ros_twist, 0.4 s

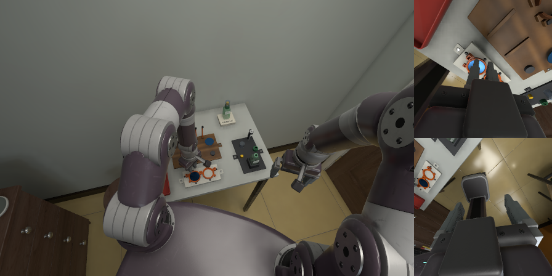R 330 -163 312, 0 0 -100, 0 -100 0, 94. L 378 206 60, 1 0 -100, 91 -41 1, 19. Base. Camera 9 20 932, 53 16 -84, 29 -96 0

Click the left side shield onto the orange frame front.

right_twist: {linear: {x: 0.000, y: 0.001, z: 0.000}, angular: {x: 0.00, y: 0.00, z: 0.00}}
right_gripper: {position: 0.094}
left_twist: {linear: {x: 0.166, y: 0.151, z: 0.030}, angular: {x: 0.00, y: 0.00, z: 0.00}}
left_gripper: {position: 0.019}
cmd_vel: {linear: {x: 0.000, y: 0.000}, angular: {z: 0.000}}
